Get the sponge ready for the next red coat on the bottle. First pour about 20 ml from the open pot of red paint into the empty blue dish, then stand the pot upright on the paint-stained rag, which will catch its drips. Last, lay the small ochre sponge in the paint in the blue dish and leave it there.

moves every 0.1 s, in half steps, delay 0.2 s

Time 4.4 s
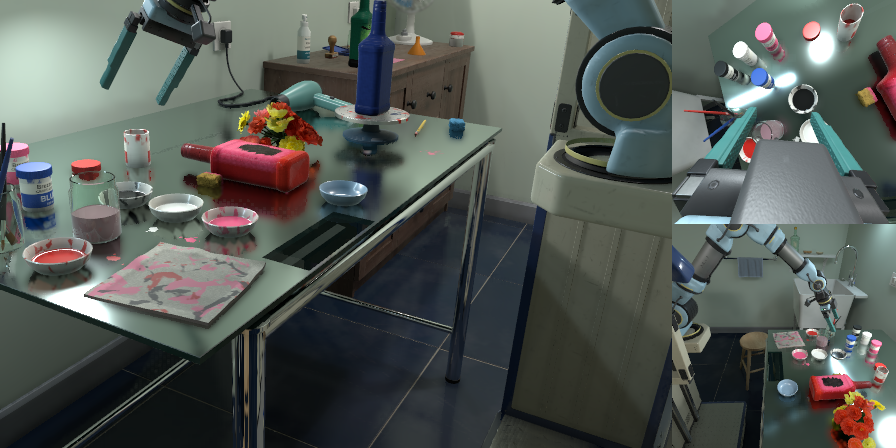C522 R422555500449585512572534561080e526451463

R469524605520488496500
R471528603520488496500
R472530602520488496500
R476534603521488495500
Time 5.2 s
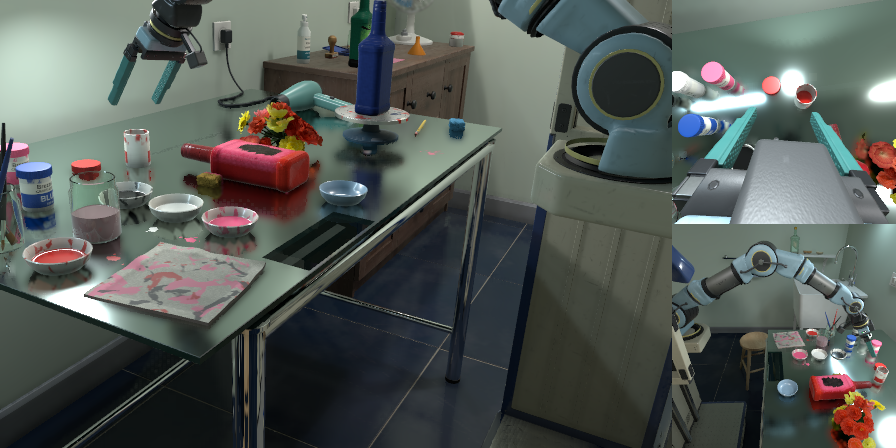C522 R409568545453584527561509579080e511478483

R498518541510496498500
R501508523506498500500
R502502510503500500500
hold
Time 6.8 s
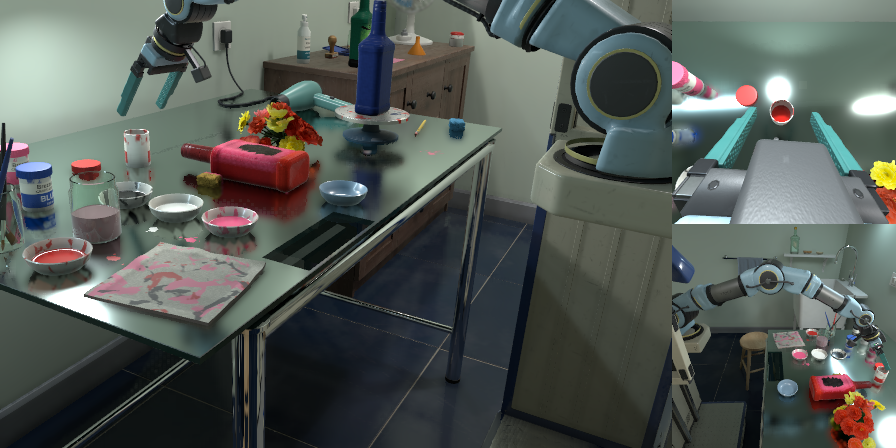C522 R408574558453582533557500582080e508491490

R492546503494500492500
R487556505494498492497
R483556509
R484548512500500500497
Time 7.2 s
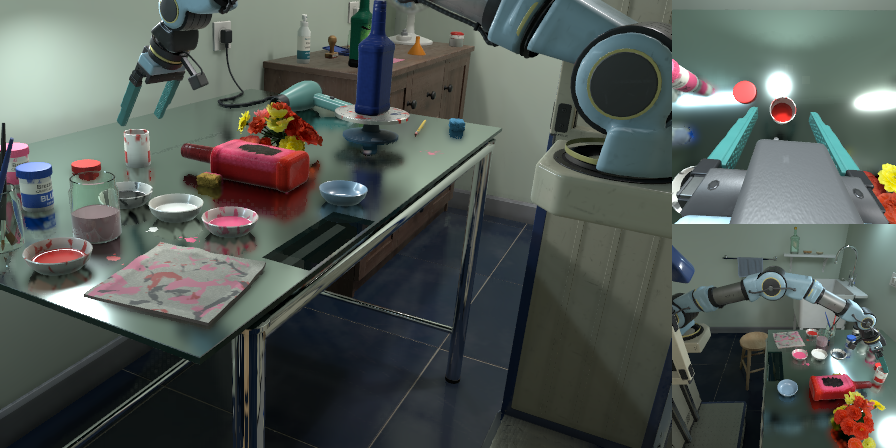C522 R406580558457585530557500582076e506498492

R485534511
R490522508500500500497
R497510503
R499500501500500500497
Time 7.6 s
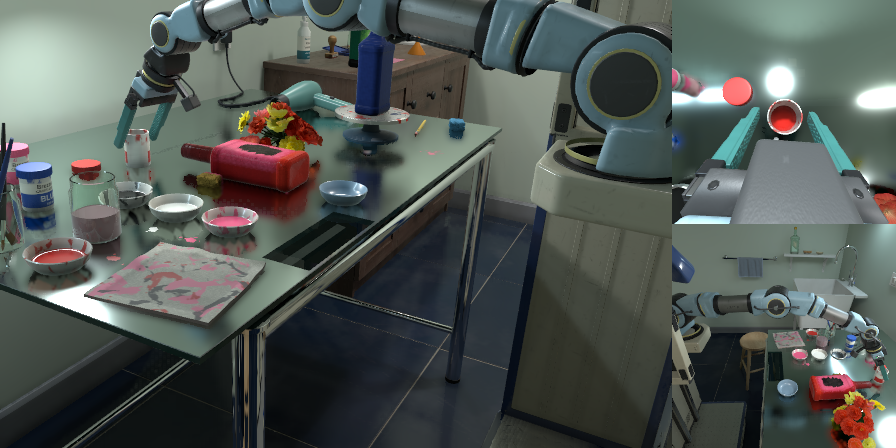C522 R403591560458586529557500582071e503515494

hold
R501498499500500500497
hold
R500498500501500501497
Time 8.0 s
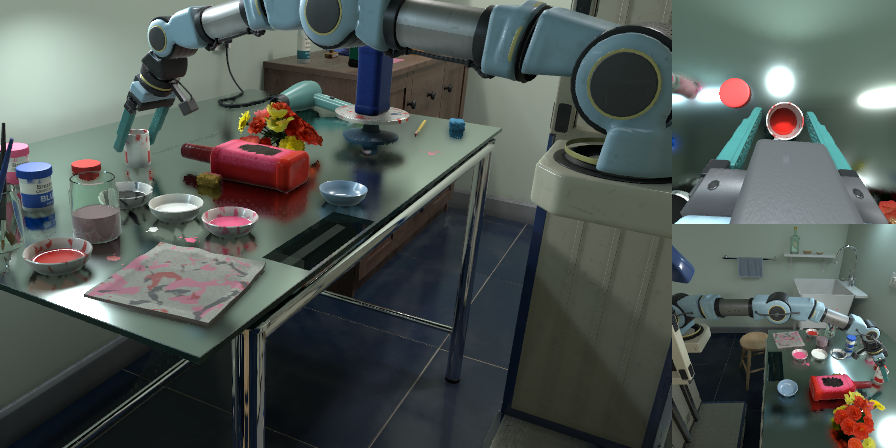C522 R402593561458586528557500582065e502519494

hold
R501498499500500500497
hold
R501498501500500500497
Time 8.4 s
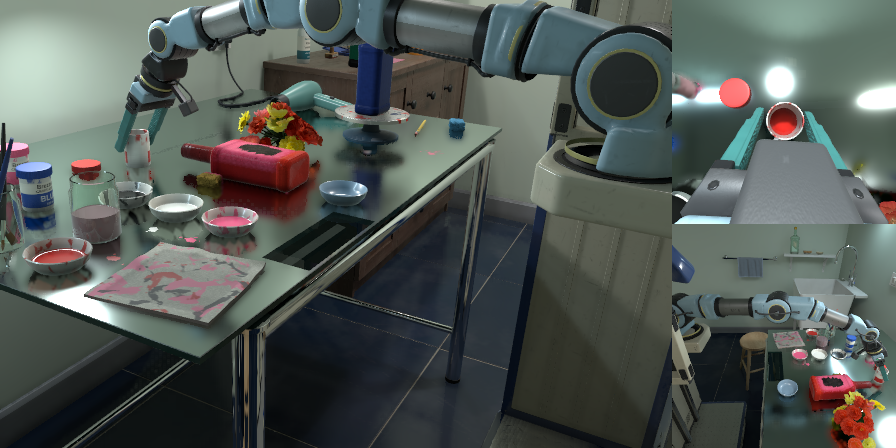C522 R402593561458586529557500582059e502518494

R501498501
R501498499500500500497
R501496499
R501496499500500500497
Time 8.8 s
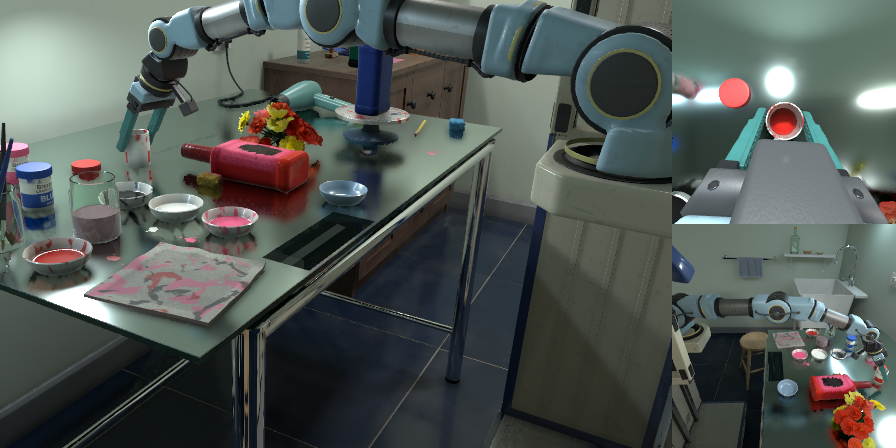C522 R402593561458586529557500582053e502519494

hold
R500498500500500500497
hold
R503498500500500500497
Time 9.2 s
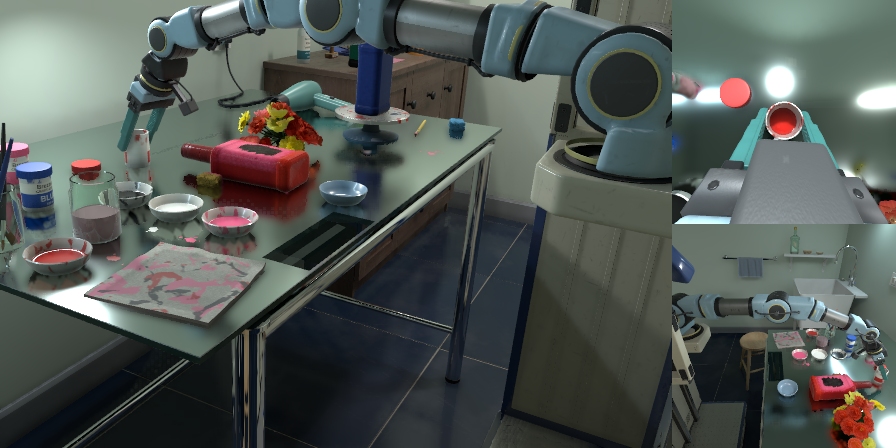C522 R402593561458586529557500582047e502518494

hold
hold
R500498500
hold
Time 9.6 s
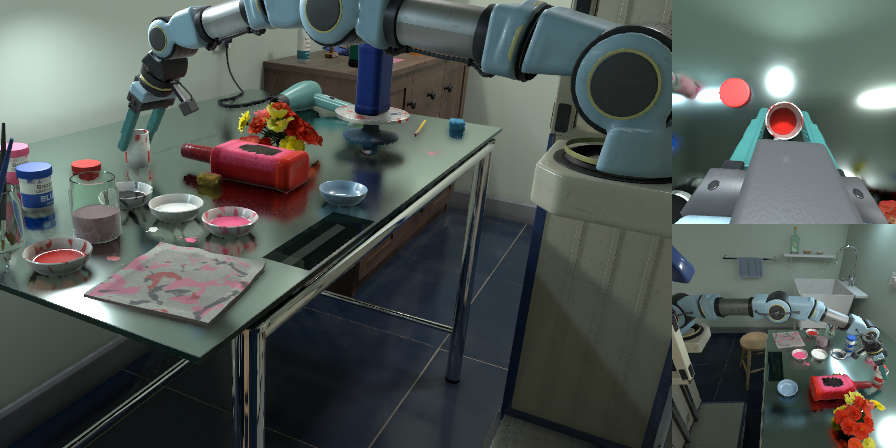C522 R402593561458586529557500582046e502518494

R501494499
R504476498
R507454498
R515430495
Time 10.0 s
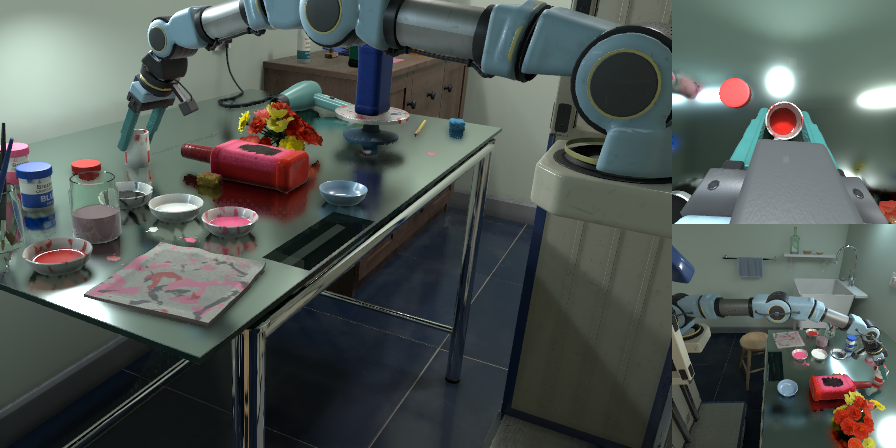C522 R402593561458586528557500582046e502518494

R526414489
R547412481
R568428473
R585450466
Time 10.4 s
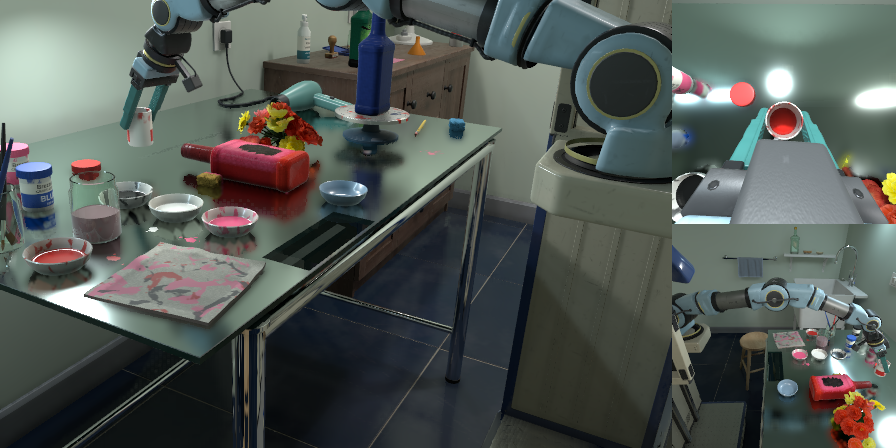C522 R405579560458586529557500582046e505503493

R593472460500498500500
R600488459
R603496458499498499500
R600502459
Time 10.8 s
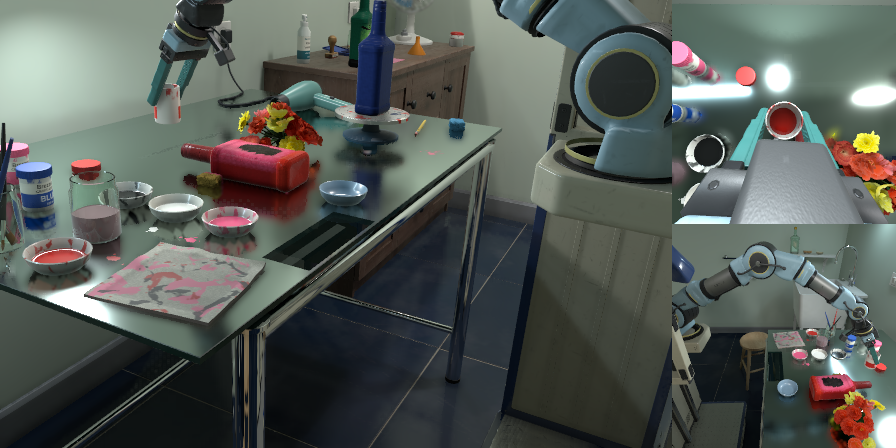C522 R422568553457586529556500583046e516475488

R600502459
R600500459499498499500
R597498459497498494500
R594502462489498485500
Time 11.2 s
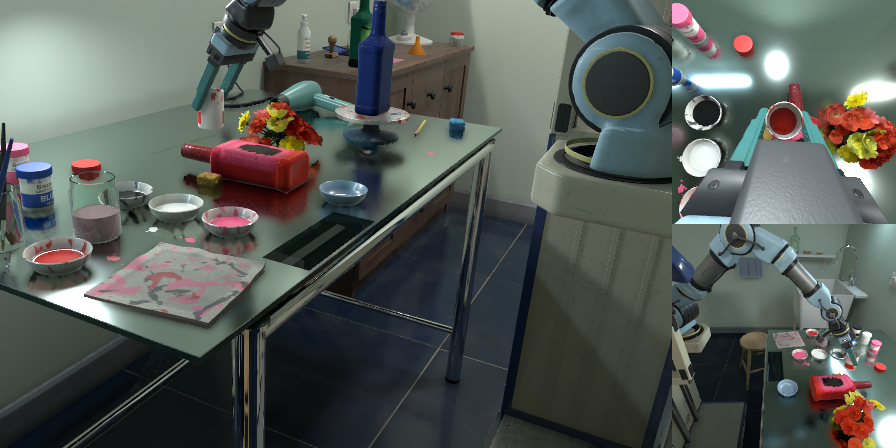C522 R444568545457586529556500583046e530459484

R589504462482498475500
R588504466480500471500
R583504465480500468500
R583506465479500467500
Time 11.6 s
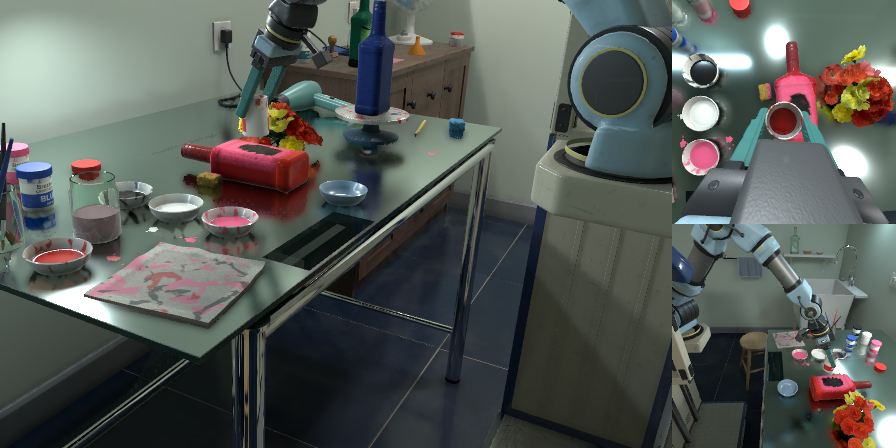C522 R465568537465591522554500584046e541450482

R583510465479500467500
R582516466479498467500
R579522467479498467500
R578528468480500468500e491514519
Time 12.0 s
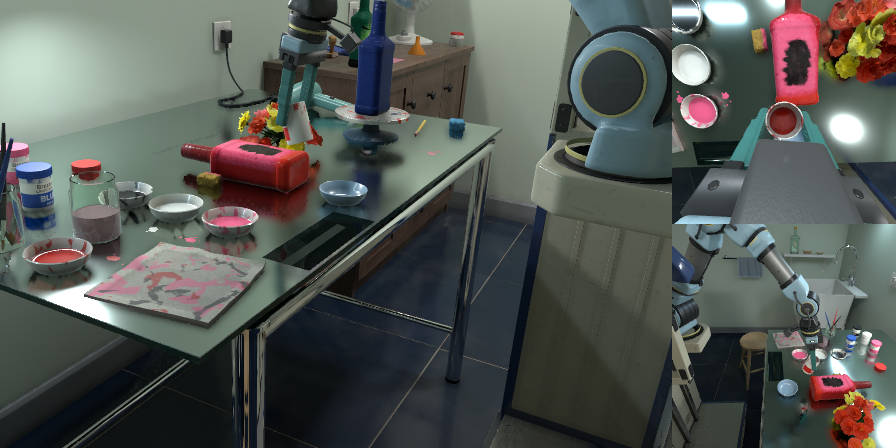C522 R483570529488599508554500584046e543448479

R575532468480500468500
R569536471480500471500
R561536475483500474500
R546530479489500482500
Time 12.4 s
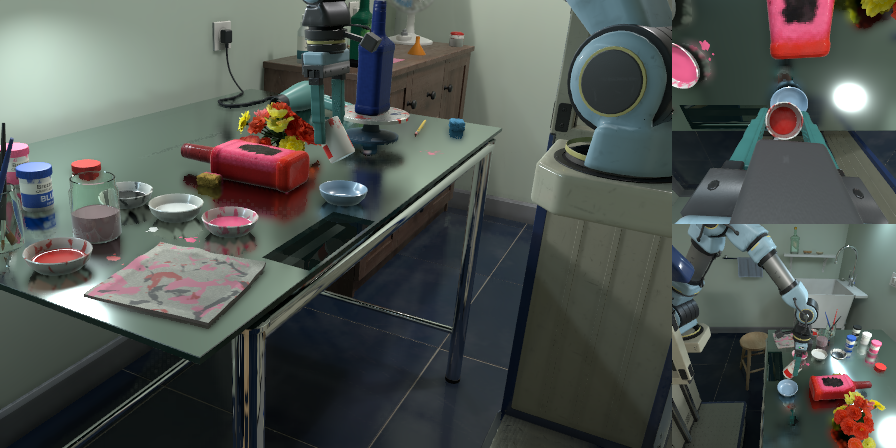C522 R500576522511599493553500585046e541450483

R532524486494500492500
R517512494497500497500
hold
hold
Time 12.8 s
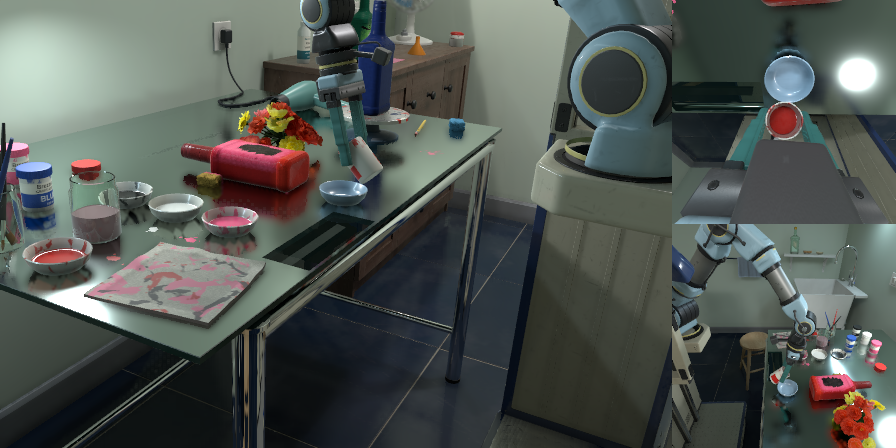C522 R510583518524596485553500585046e538454486

hold
hold
hold
R501500501
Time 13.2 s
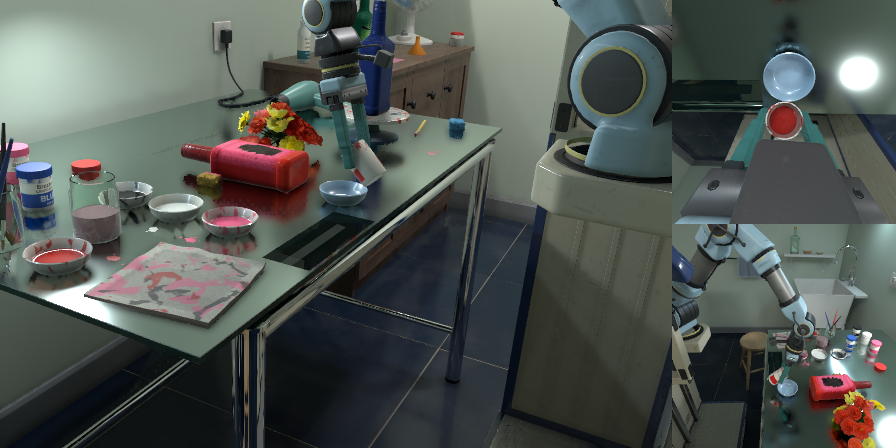C522 R511583518524596484553500585046e538454486

hold
hold
hold
hold
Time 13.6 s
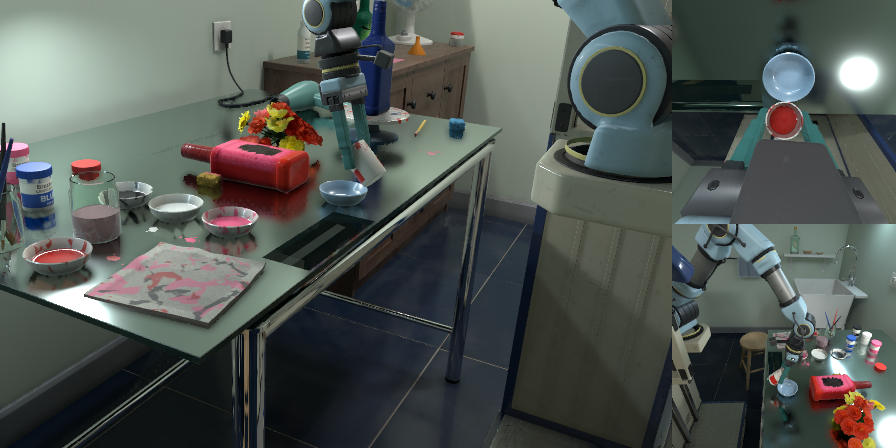C522 R511583518524596484553500585046e538454486

hold
hold
hold
hold
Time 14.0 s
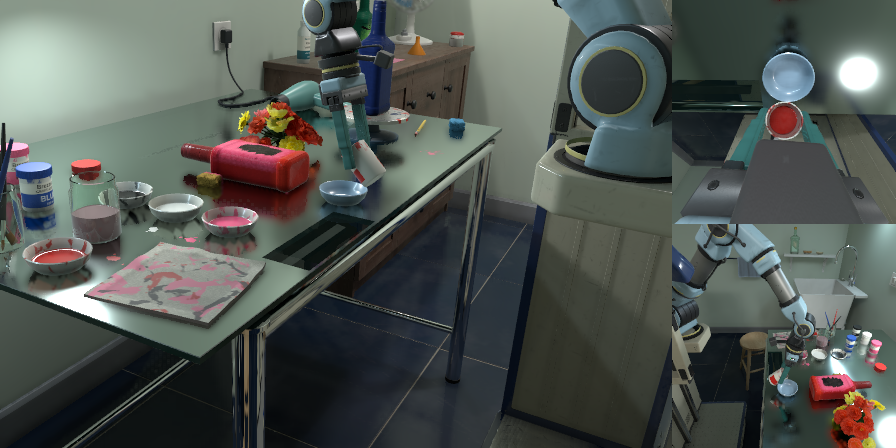C522 R511583518524596484553500585046e538454486

hold
R500502500497500494500
R500504500492500488497
R500506500488500481500
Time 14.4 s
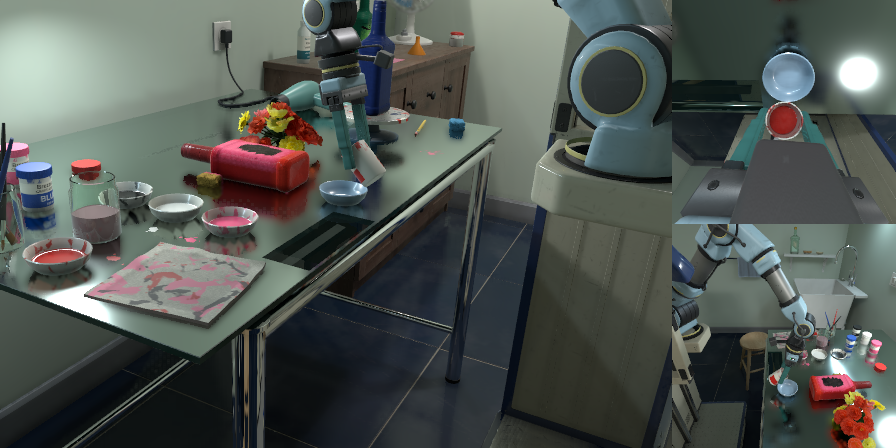C522 R511583518524596484553500585046e538454486

R503508500486500477500
R501510499483500474500
R500510500482500473500
R500508500483500474500
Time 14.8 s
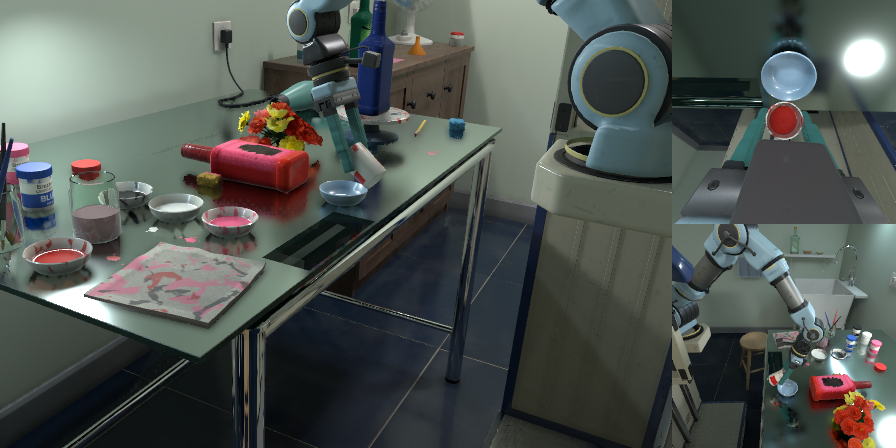C522 R511585518537590477553500585046e532461490

R500506500485500475500
R501504501486500479500
R501502501489500482500
R500500500492500488500
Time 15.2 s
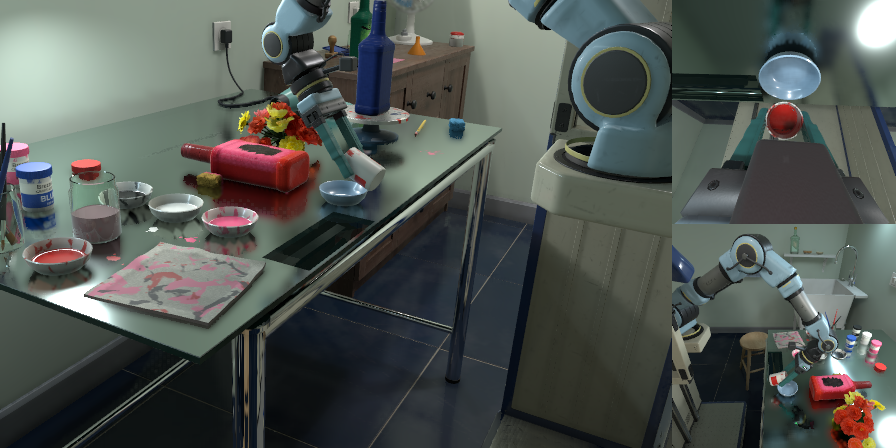C522 R511587518554578466553500585046e523474495

R499500499494500489500
R500500500494500489500
R501500499492500490500
R501498501492500490500
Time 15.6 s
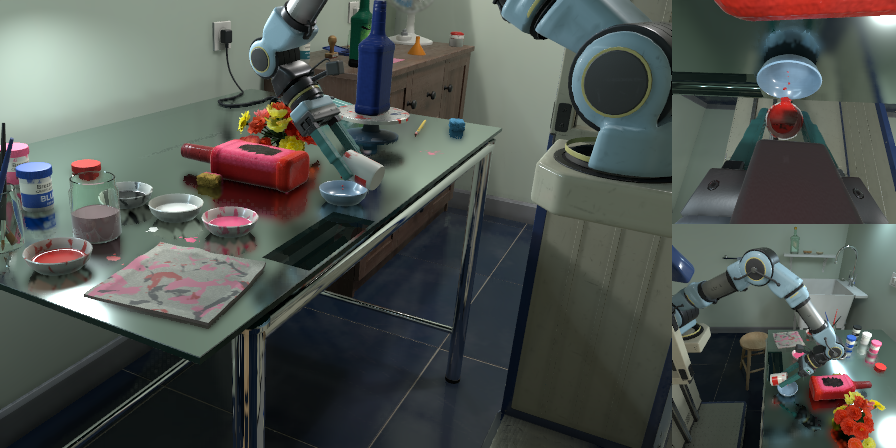C522 R511587518561570462553500585046e519482497

R500498500494500489500
R500498500495500490500
R500500500495500493500
hold
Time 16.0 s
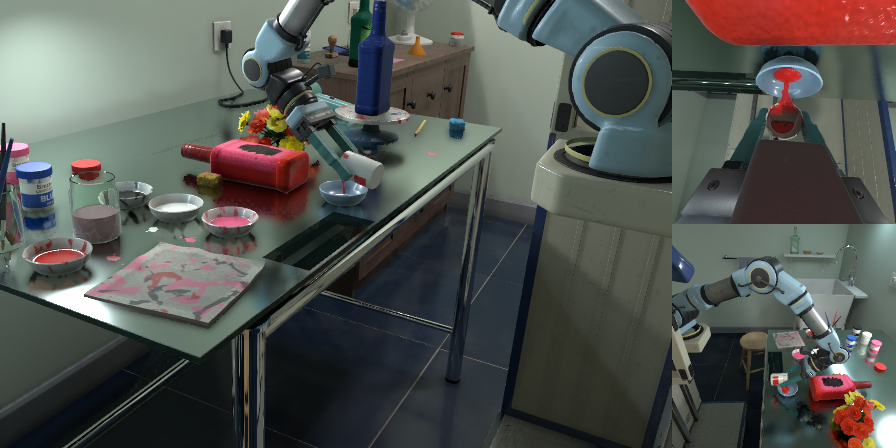C522 R511587518567561458553500585046e517488499

hold
R503498500
hold
hold
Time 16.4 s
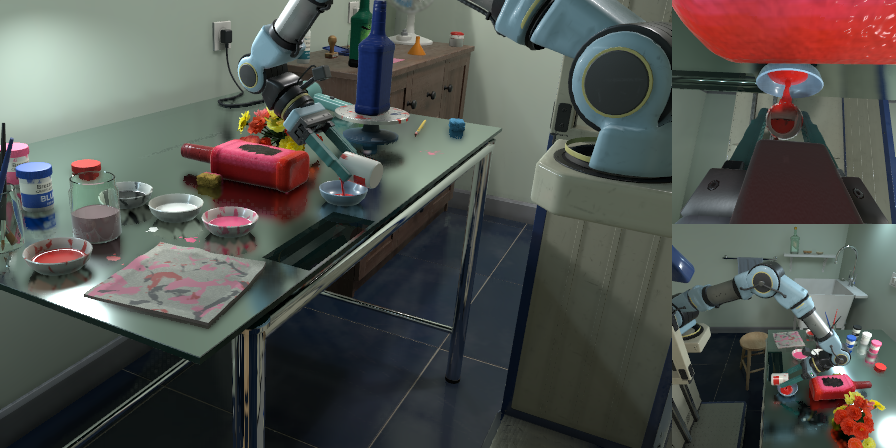C522 R511588518569559457553500585046e516490499

hold
hold
hold
hold
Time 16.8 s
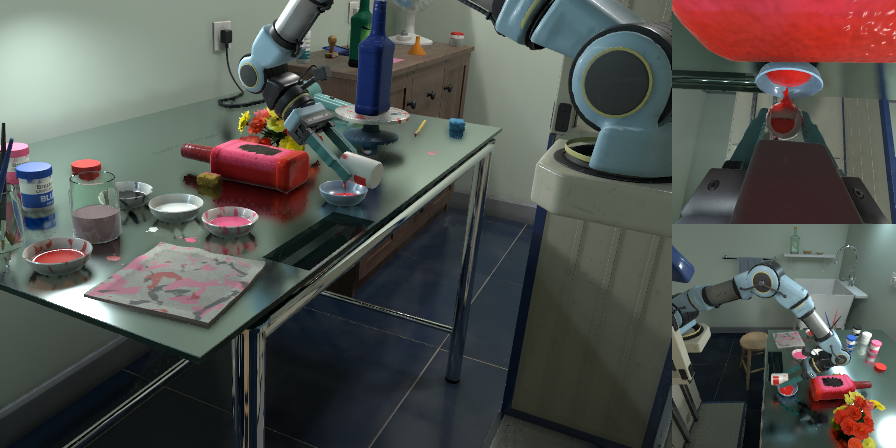C522 R511588518569559457553500585046e516490499

hold
hold
hold
hold
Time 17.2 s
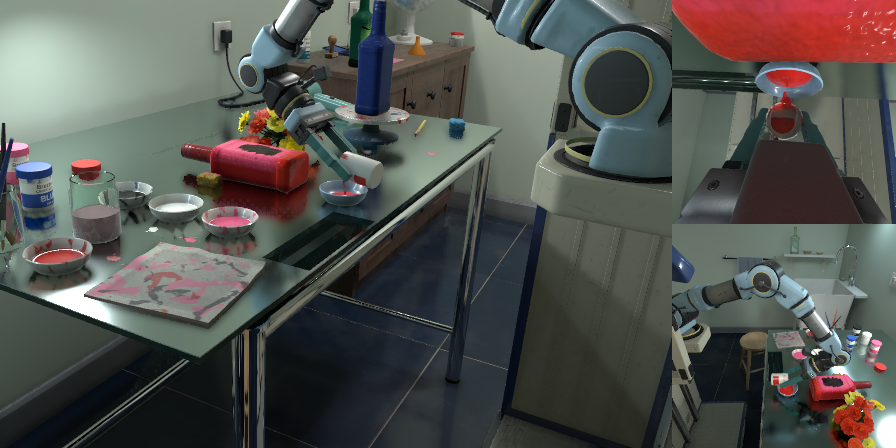C522 R511588518569559457553500585046e516490499

hold
hold
hold
hold
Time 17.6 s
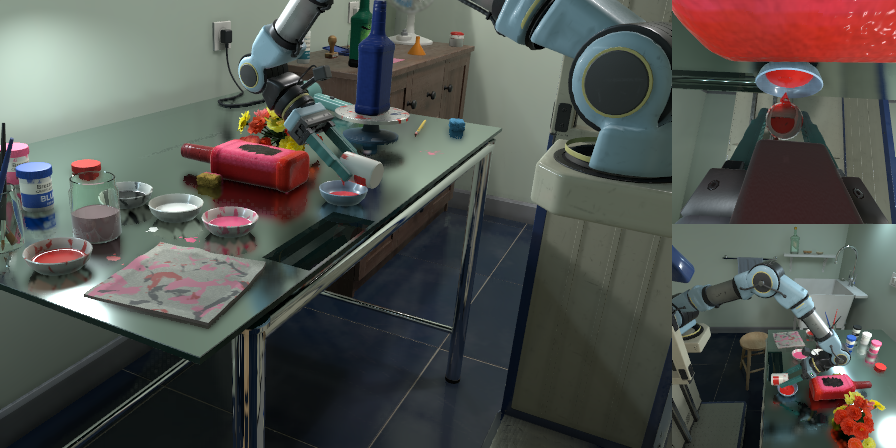C522 R511588518569559457553500585046e516490499

hold
hold
hold
hold
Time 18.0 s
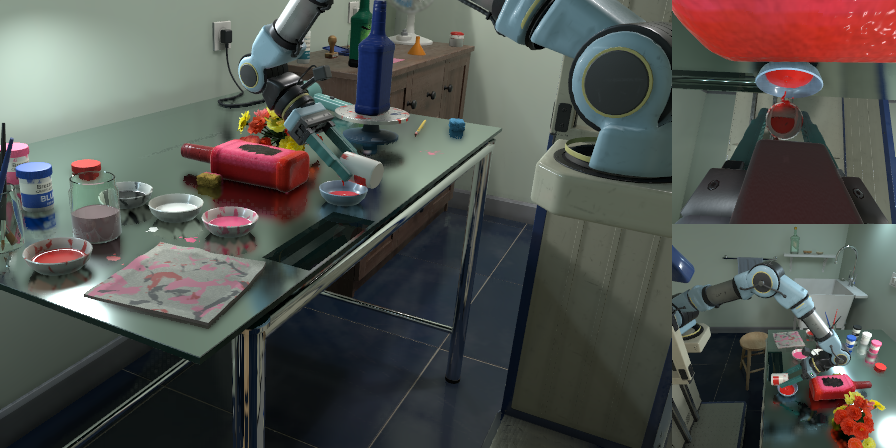C522 R511588518569559457553500585046e516490499

hold
hold
R500498500500500500497
hold
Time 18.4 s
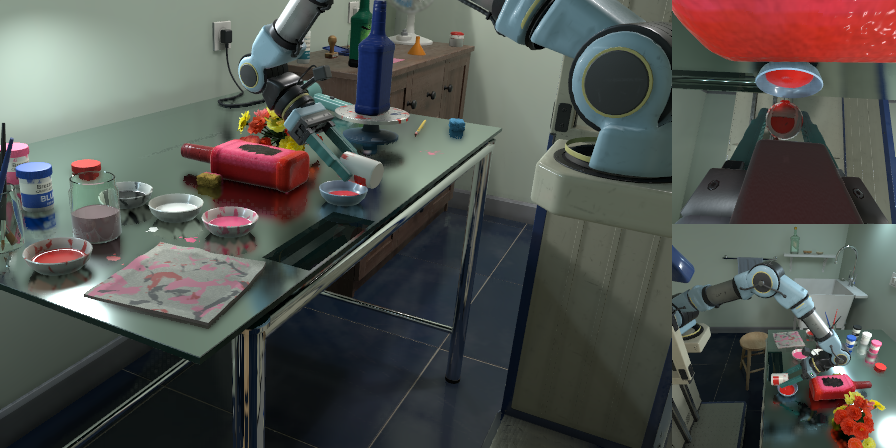C522 R511588518569559457553500585046e516490499

R501498499
hold
hold
hold
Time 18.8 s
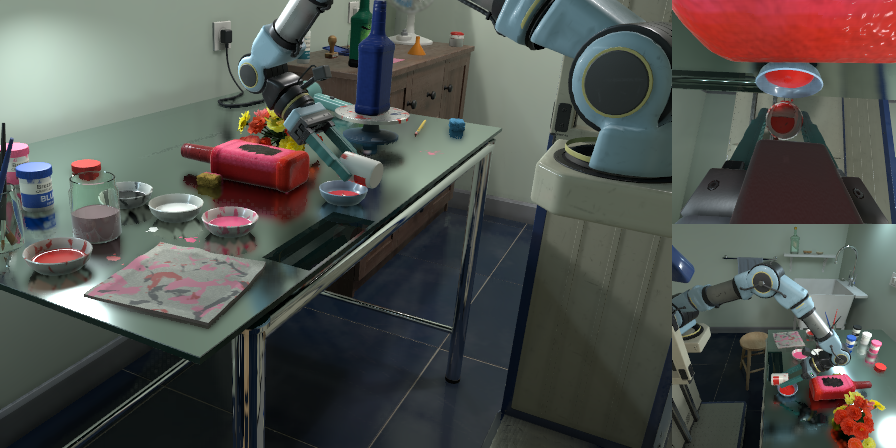C522 R511588518569559457553500585046e516490499

hold
hold
hold
hold
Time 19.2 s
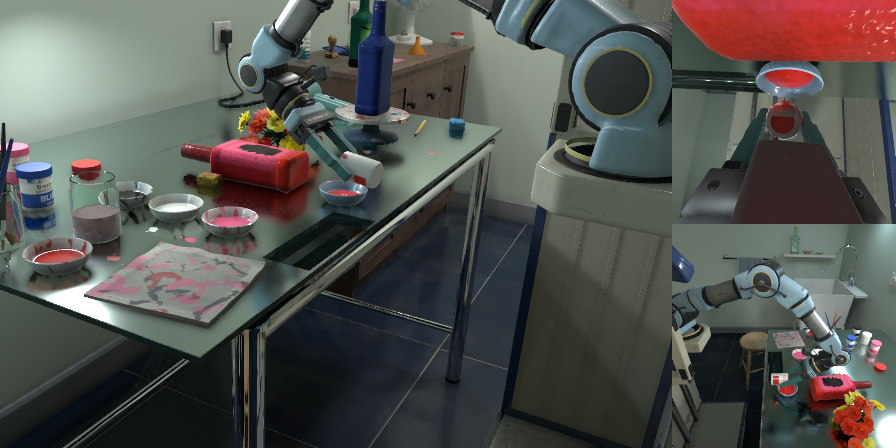C522 R511588518569559457553500585046e516490499

hold
hold
hold
hold
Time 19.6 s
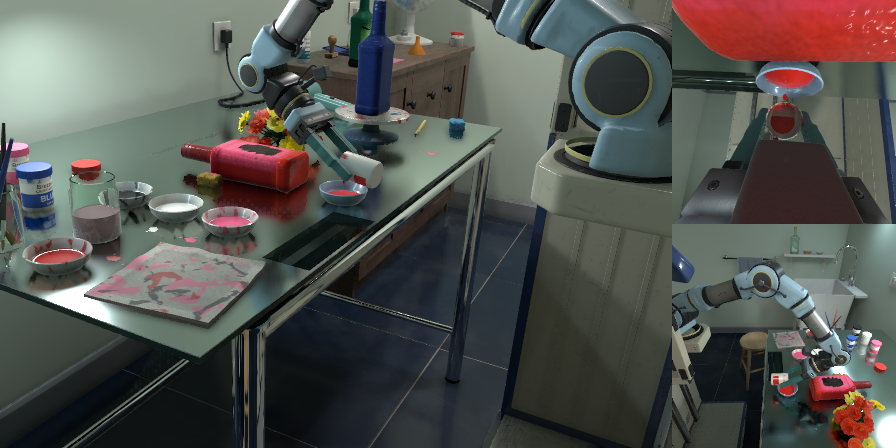C522 R511588518569559457553500585046e516490499

hold
hold
hold
hold
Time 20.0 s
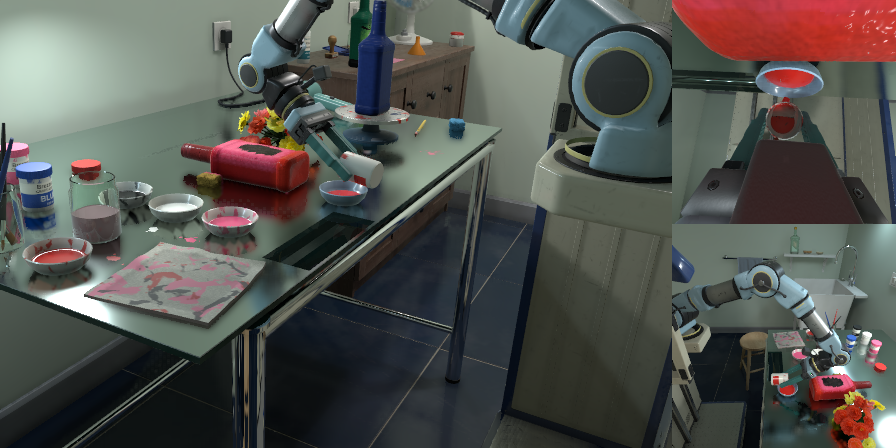C522 R511588518569559457553500585046e516490499

hold
hold
hold
hold
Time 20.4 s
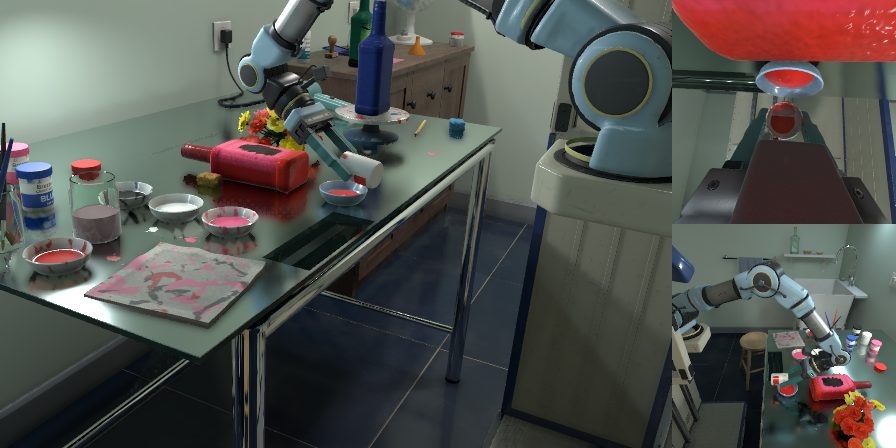C522 R511588518569559457553500585046e516490499

hold
hold
hold
hold
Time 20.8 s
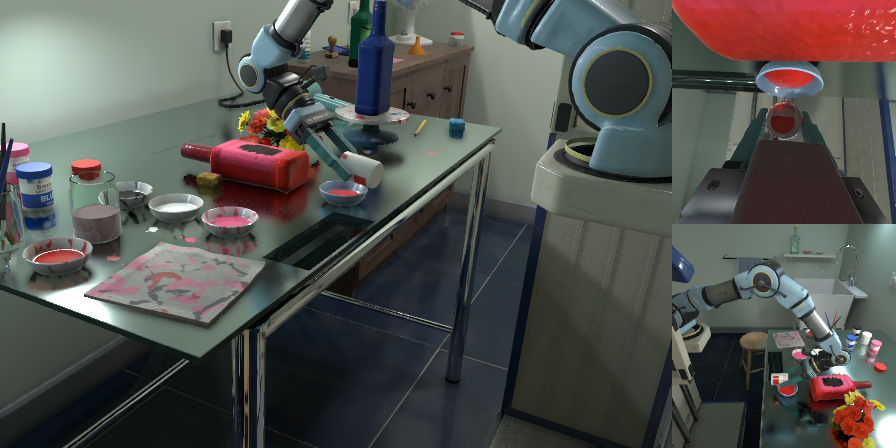C522 R511588518569559457553500585046e516490499

hold
hold
hold
hold
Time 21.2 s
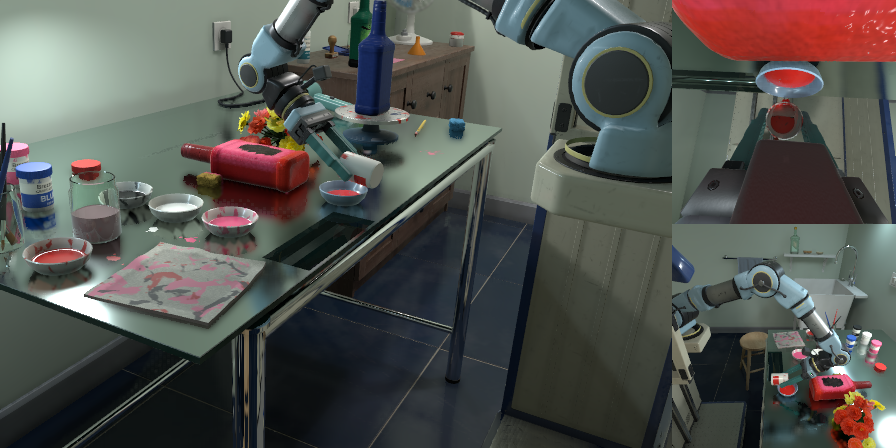C522 R511588518569559457553500585046e516490499

hold
hold
hold
hold
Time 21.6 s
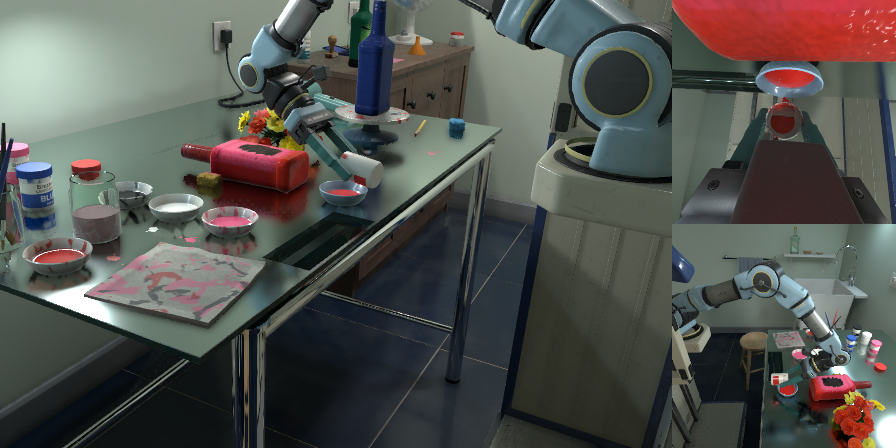C522 R511588518569559457553500585046e516490499

hold
R501498499503500506500
R501498499508500512500
R503496500514500521500e528448493
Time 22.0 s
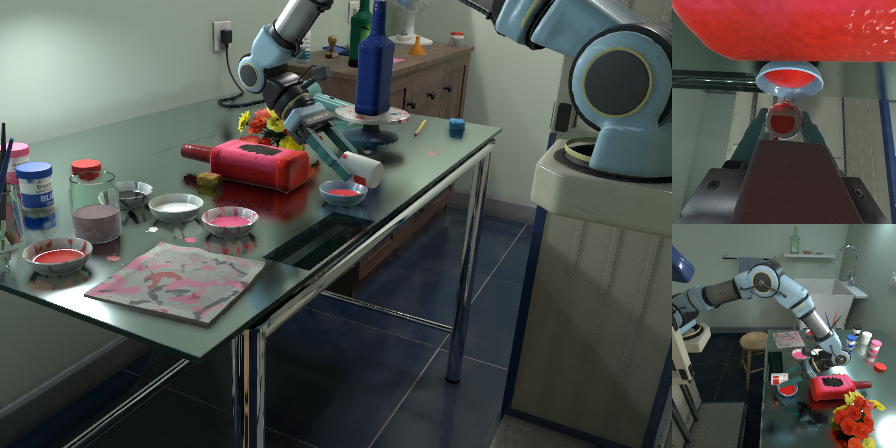C522 R511588518569559457553500585046e516490499

R503496500517500526500
R501492499518500530500
R499490499520500532500
R500488500521500533500
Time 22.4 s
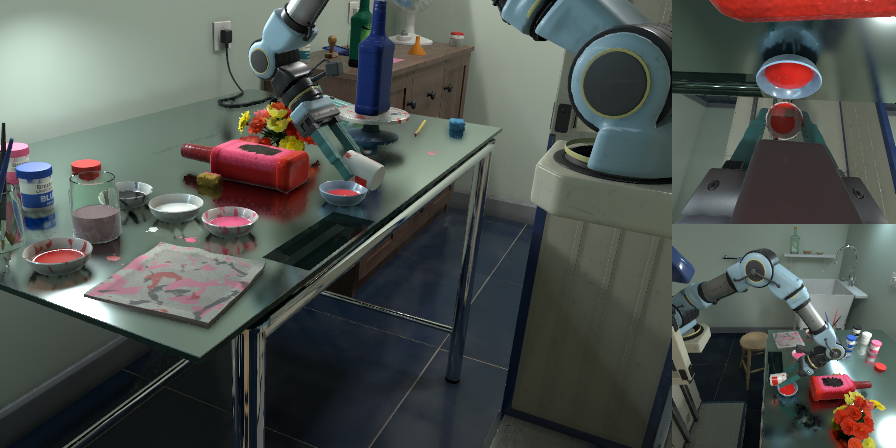C522 R511587518560571463553500585046e521480498

R500486500521500533500
R497482497520500532500
R491478492518500530500
R475472471518498530500
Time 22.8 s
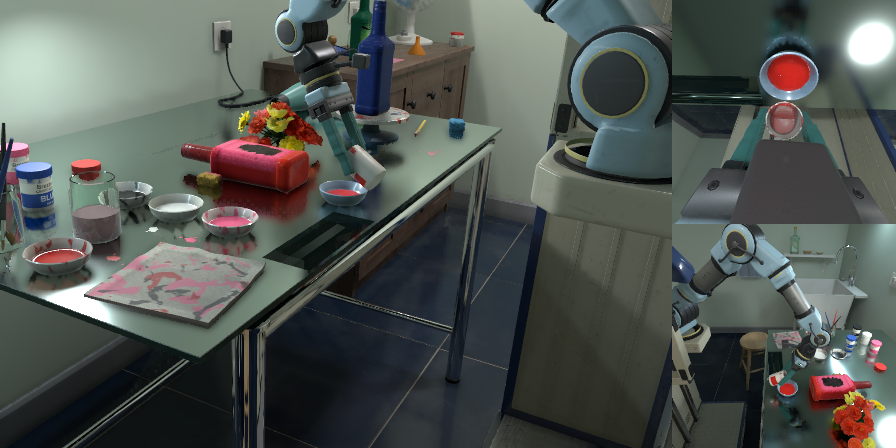C522 R511585518540588475553500585046e531464491

R458470451519498533500
R449480440516494533500
R448490439513492533500
R448494439513488533500
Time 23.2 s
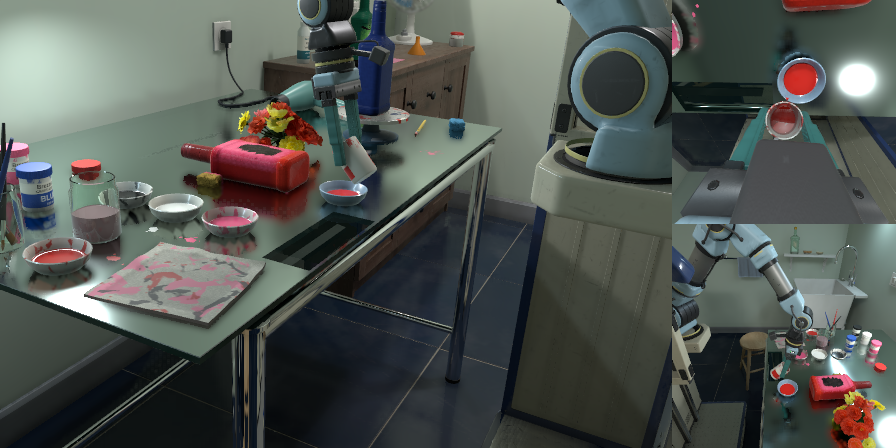C522 R506580512517598489552501585046e540450481

R448496439512486535500
R448498439513486533500
R449498440513486533500
R448496439513486533500
